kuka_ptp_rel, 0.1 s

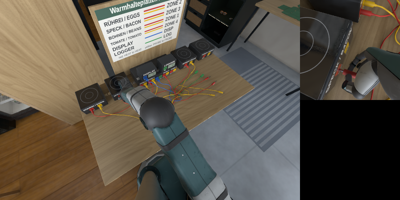R joints -90 58 81 19 116, 37 680 828, -54 54 -65, 72 -10 -69, 2, tips 18 34 106, 20 57 109, 6 45 62. Torso joints 646. Base. Head 55 62. Camera -23 225 1579, 27 38 -88, 81 -58 0

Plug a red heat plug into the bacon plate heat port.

PTP_REL {A1 0.01, A2 0.37, A3 -0.85, A4 0.61, A5 0.03}
GRIP(0.0)
SET_thumb({thumb_x 0.1, thumb_y 1.5, thumb_z -1.4})
SET_index({index_x 0.3, index_y -1.9, index_z -1.9})
